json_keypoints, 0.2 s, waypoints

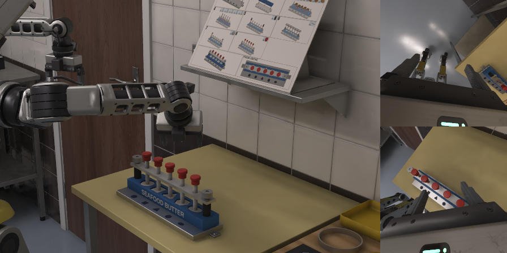R 198 -571 222, 60 22 -77, 35 -94 0, 80. L 401 -48 248, 0 0 -100, 0 -100 0, 110. Base. Camera -1106 -1205 757, 86 40 -32, 43 -90 0
{"right": {"points": [125.6, -597.2, 314.5, 180.4, -523.6, 222.3, 215.0, -617.5, 222.3]}, "left": {"points": [400.8, -48.2, 368.2, 401.0, -113.2, 248.2, 400.7, 16.8, 248.1]}, "base": [0.0, 0.0, 0.000]}

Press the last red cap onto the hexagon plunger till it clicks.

{"done": true}
